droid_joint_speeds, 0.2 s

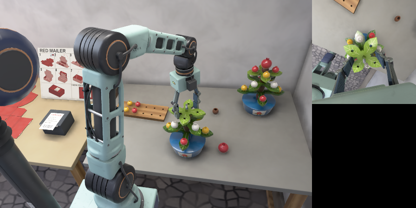R joints 15 10 -9 109 1 60 -65, 416 -168 232, 1 -1 -100, 65 -76 2, 79. Torso joints 288. Base. Camera -312 -261 890, 73 22 -64, 20 -97 -10

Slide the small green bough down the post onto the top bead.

[0.00, -0.01, 0.00, 0.00, 0.00, 0.00, -0.01, 0.34, 0.000, 0.000, 0.000, 0.00]
